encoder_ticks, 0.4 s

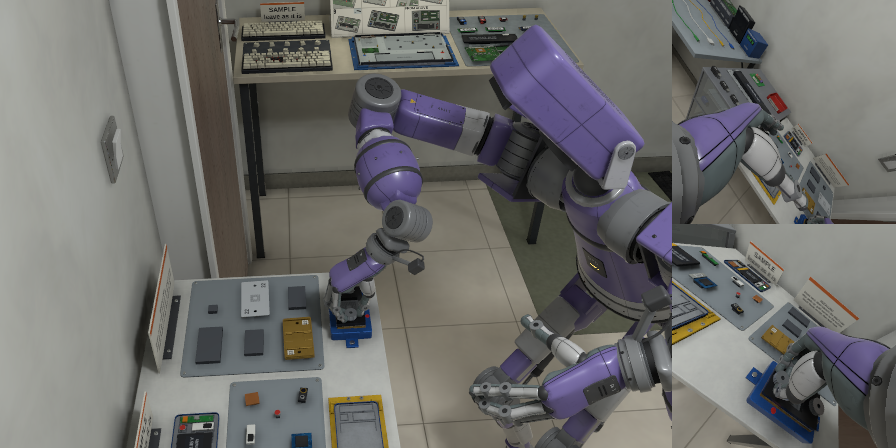R joints 146 48 -118 126 -122 80 -74, 509 -174 49, 0 1 -100, 92 -38 0, 16, tips 14 31 124, 24 62 125, 6 62 125, -10 41 64. L joints 92 50 -3 104 84 -89 88, 546 232 342, 18 -93 -31, -91 -28 31, 96, tips 15 12 123, 21 -106 124, 4 -106 125, -13 -107 122. Torso joints 311. Base. Camera 1032 613 1029, -41 -66 -63, -84 53 -1
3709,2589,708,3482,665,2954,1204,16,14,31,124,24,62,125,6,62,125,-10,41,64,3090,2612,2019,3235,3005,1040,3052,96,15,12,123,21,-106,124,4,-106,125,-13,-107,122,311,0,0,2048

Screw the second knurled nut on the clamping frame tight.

3664,2389,745,3258,944,3229,1710,1,17,54,116,22,53,122,6,54,121,-10,41,59,3092,2611,2019,3234,3006,1039,3053,96,15,12,123,21,-106,124,4,-106,125,-13,-107,122,311,0,0,2048
